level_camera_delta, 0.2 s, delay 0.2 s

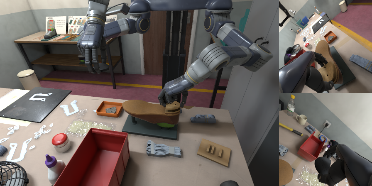R -156 234 527, -1 100 0, -24 0 -97, 50, tips 15 15 124, 24 78 125, 7 81 125, -10 43 56, -22 42 51. L 115 409 510, 0 100 -1, 97 0 -24, 51, tips 15 -14 124, 24 -80 126, 6 -80 125, -10 -43 56, -22 -42 51. Base. Camera 566, -3 56 82, 100 6 0

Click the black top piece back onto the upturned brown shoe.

R500500500500500500485t501521496i499490499m500488497r500500500l501500500 L500508501500500500486t502478496i499511499m500510498r500500500l500500500 B500500500
